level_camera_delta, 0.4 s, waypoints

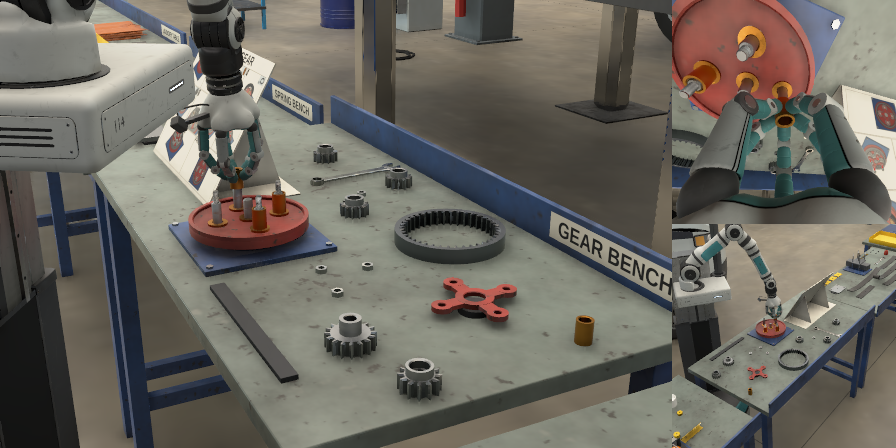R -183 473 1459, 5 99 11, 22 -12 97, 19, tips 0 -17 146, 17 -6 146, 11 14 145, -10 14 145, -16 -5 145. Base. Camera 584, -1 37 93, 100 2 0

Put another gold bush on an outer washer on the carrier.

R500530500500500500485t500511494i484504490m491491494r510489492l511504494 B500500500
